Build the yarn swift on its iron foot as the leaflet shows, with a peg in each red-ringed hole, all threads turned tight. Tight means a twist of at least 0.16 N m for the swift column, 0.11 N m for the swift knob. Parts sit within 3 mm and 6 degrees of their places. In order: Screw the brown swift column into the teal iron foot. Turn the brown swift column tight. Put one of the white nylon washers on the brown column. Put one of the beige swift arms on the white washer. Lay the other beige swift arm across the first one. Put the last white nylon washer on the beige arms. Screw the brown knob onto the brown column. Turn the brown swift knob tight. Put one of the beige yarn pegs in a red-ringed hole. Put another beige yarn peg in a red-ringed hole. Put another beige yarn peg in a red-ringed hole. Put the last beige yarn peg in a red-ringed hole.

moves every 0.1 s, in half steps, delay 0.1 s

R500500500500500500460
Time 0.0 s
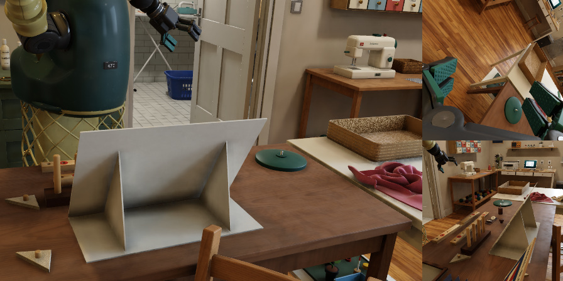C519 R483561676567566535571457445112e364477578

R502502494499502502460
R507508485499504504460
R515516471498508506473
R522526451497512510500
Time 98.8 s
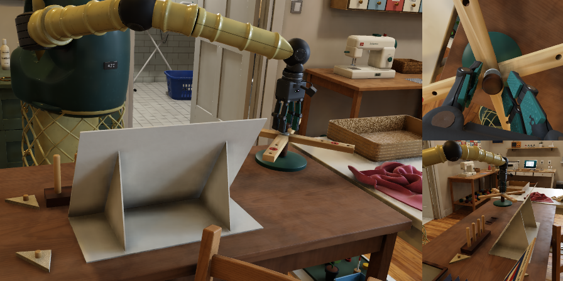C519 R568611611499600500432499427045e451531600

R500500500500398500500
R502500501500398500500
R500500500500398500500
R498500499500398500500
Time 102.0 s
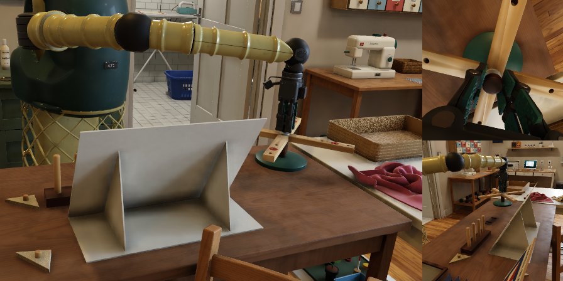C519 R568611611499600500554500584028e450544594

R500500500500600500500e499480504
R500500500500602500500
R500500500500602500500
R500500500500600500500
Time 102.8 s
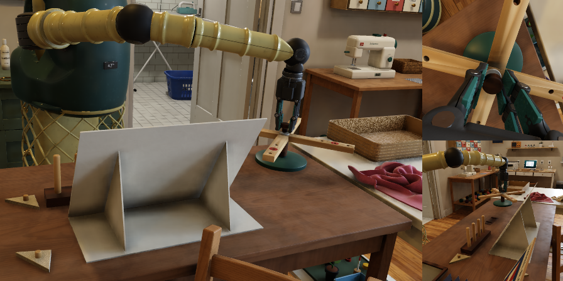C519 R568611611499600500585501447028e451538597

R500500500500602500500
R500500500500600500500
R500500500500600500500
R500500500500602500500
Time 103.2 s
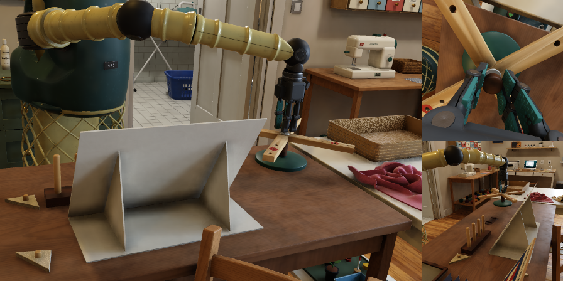C519 R568611611499600500524500403028e451535598

R500500500500602500500
R500500500500600500500
R500502500500600500500
R500502500500602500500e499476512
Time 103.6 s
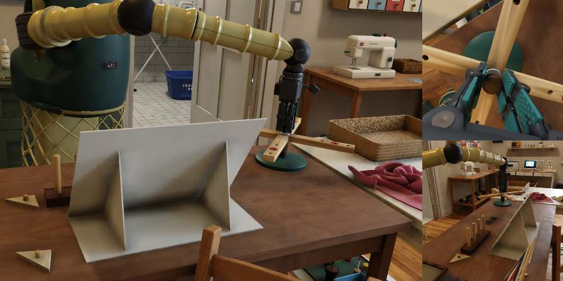C519 R568611611499600500457500410028e451533599

R500502500498602499500
R499502502498600499500
R500502500500600500500
R500502500500602500500
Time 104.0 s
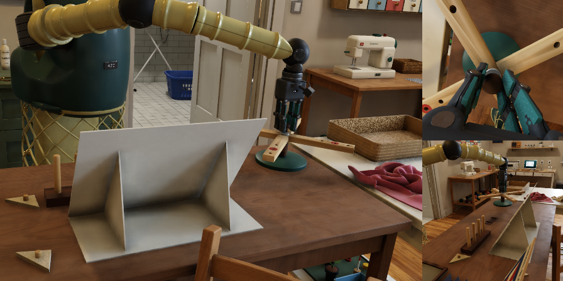C519 R568611611500600500406500466028e451528601

R500502500500600500500
R500502500500600500500
R500502500500602500500
R500502500500602500500
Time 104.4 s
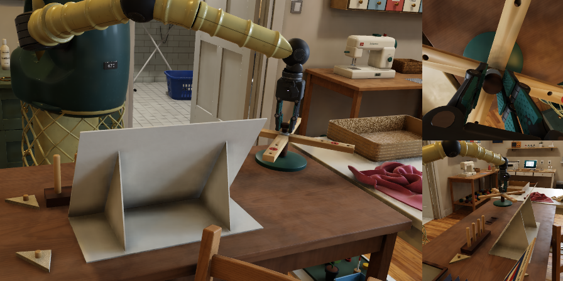C519 R568611611499600500409499542028e452524604

R500502500500598500500
R500502500500582500500
R500502500500560500500
R500502500500534500500
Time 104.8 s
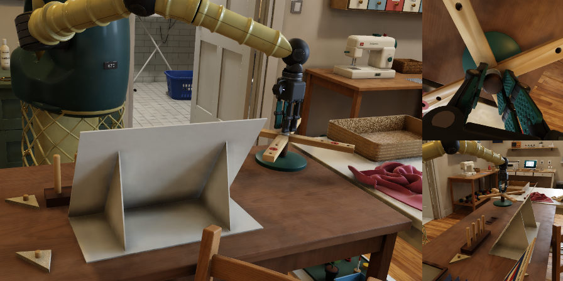C519 R568611611499600500455500589028e453520608

hold
hold
R500502500500498500517
hold
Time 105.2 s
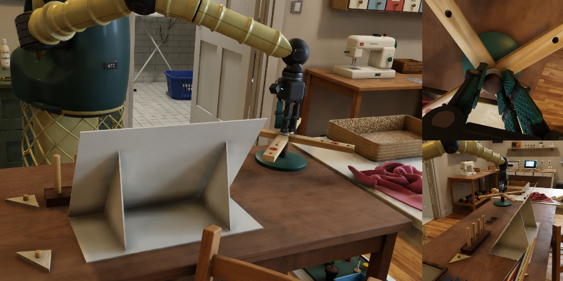C519 R568611611499600500464500593033e453519609

hold
R500498503
R500498503500498500500
R500498500500480500500
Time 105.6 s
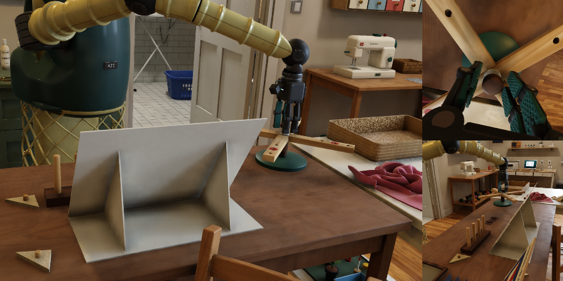C519 R568611611499600500464500593045e453519609

R500500500500458500500
R500500500500432500500
R500500500500410500500e497514488
R500498500500402500500
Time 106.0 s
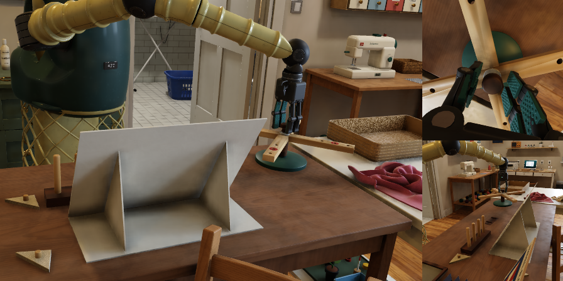C519 R568611611499600500424499565045e453522606

R500500500500398500500
R500500500500398500500
R500500500500400500500
R500500500498400499500
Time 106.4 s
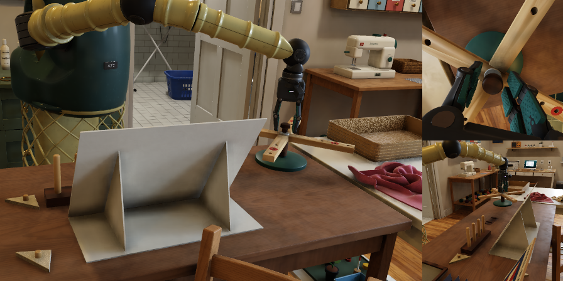C519 R569611611499600500400499502045e452525604

R498500499498398499500
R500498500500400500500
R500500503500400500500
R499500502500398500500
